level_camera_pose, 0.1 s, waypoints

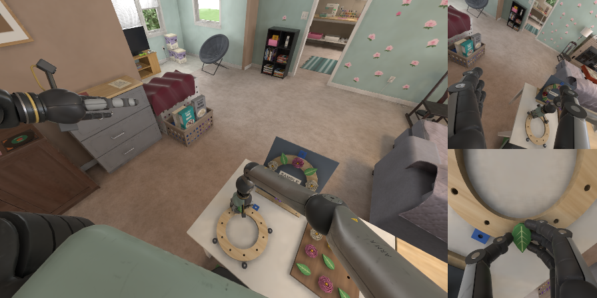R 90 827 343, 0 100 -1, -100 0 -5, 27, tips 0 -24 144, 23 13 145, 0 21 145, -23 13 145. L -303 245 394, 50 43 76, 86 -34 -37, 126, tips 0 76 145, 23 -74 147, 0 -74 147, -23 -74 147. Base. Camera 860, 0 73 68, 100 0 0
R522707336500600499400500495027t500500500i500500500m500500500r500500500 L424561349550543576586466463126t500500500i500500500m500500500r500500500 B500500500

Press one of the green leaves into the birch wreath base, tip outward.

R522705336500600500400500494012t500532484i500484493m500484495r500484493 L424561348549542576586466463126
